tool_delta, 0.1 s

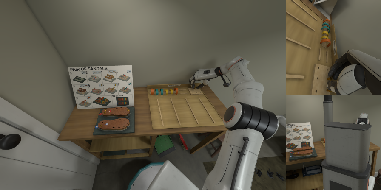R 454 538 617, 13 96 24, -90 1 44, 13, tips 21 49 177, 33 84 178, 9 84 177, -14 57 93, -31 55 84. Base. Head 43 46. Camera 1389, 0 72 69, 100 0 0

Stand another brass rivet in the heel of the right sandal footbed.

R501500506500500500499t500500500i500500500r500500500l501500499 B500500500
